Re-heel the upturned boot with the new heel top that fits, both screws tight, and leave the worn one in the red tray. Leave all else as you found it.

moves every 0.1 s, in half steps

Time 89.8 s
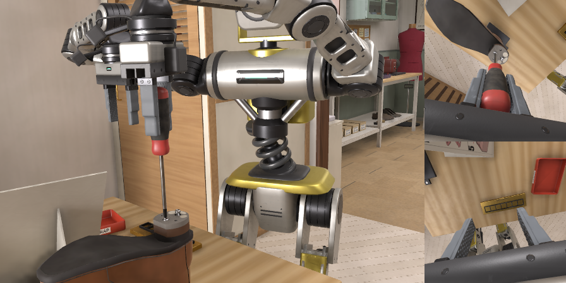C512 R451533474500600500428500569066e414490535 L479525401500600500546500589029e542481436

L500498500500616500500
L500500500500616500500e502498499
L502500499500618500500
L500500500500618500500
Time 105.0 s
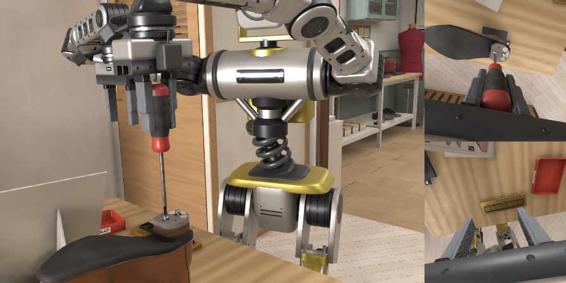C512 R451533474500600500428500569066e414490535 L479524401500600500579500561029e542481435

L501500502500616500500
L503500501500616500500
L502500499500618500500
L500500500500618500500
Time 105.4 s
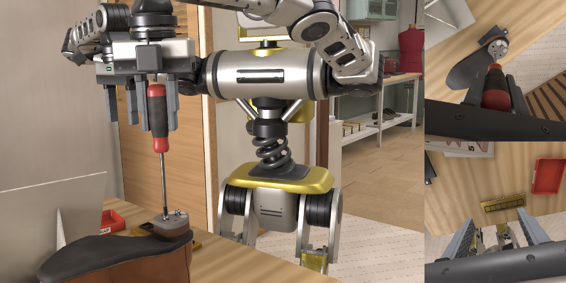C512 R451533474500600500428500569066e414490535 L480525401500600500597500476029e542482434

L500498500500618500500
L500500500500618500500
L499500498500616500500
L499500498500616500500
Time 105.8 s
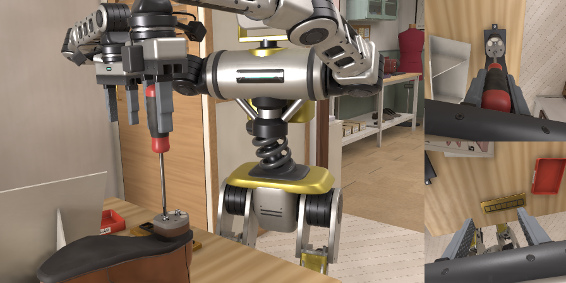C512 R451533474500600500428500569066e414490535 L479525401500600500543500410029e542483433

L500500500500618500500
L502500499500618500500
L500498500500618500500
L500500500500618500500
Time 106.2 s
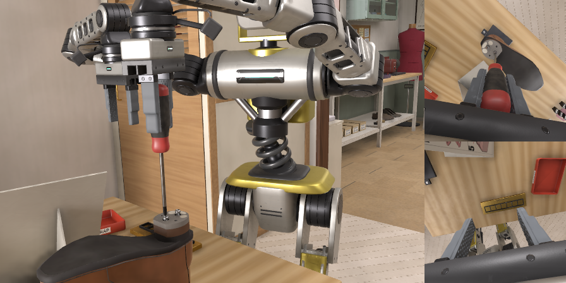C512 R451533474500600500428500569066e414490535 L480525401500600500466500406029e543485433

L500500500500618500500
L499498498500616500500
L500500500499612498500e496498505
L498508501499590498500
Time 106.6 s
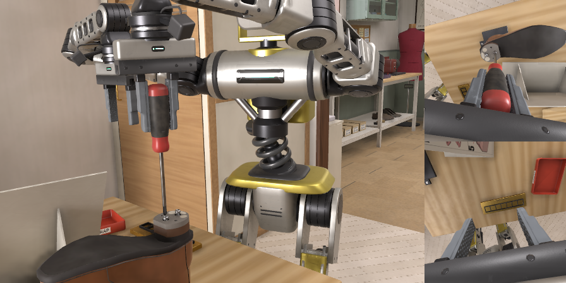C512 R451533474500600500428500569066e414490535 L479524401500600500406500467029e542485433

L498510501500552500500
L500508500500482500500
L502504499500418500500
L500504500500388500500
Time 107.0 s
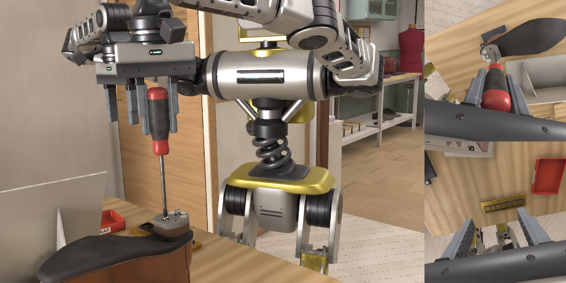C512 R451533474500600500428500569066e414490535 L479526401500600499405500470029e543485432

L500504500500382500500
L500504500500382500500
L500504500500382500500
L500504500500382500500
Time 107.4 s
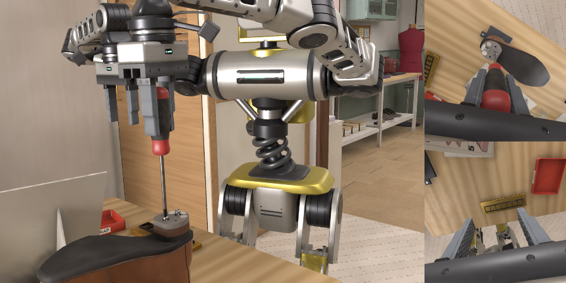C512 R451533474500600500428500569066e414490535 L480526401500600500462500407029e542485433

L500504500500382500500
L500504500500382500500
L498504501500380500500
L498504501500380500500e500490504
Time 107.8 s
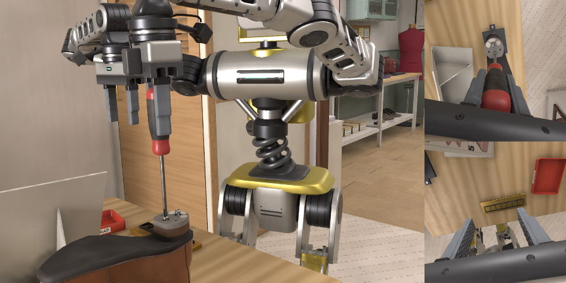C512 R451533474500600500428500569066e414490535 L480525401500600500548500412029e542484433

L498504501500382500500
L498504501500382500500
L498504501500382500500
L498504501500382500500
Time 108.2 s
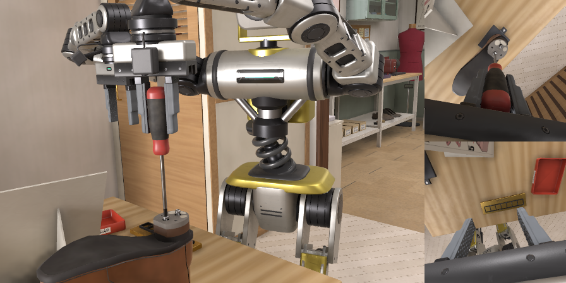C512 R451533474500600500428500569066e414490535 L480525401500600500598500482029e542482434

L498504501500382500500
L498504501500384500500
L497504499500384500500
L497504499500382500500
